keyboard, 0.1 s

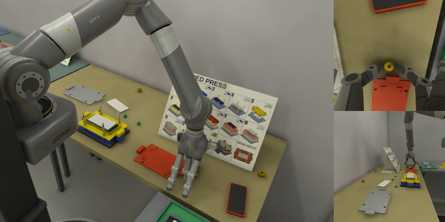R 152 768 692, 9 99 -7, -51 -2 -86, 37, tips 0 -31 176, 30 124 158, 0 29 178, -30 124 157. Base. Camera 794, 4 58 81, 100 -7 0

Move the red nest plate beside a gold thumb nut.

> a1 r4 w1 q1
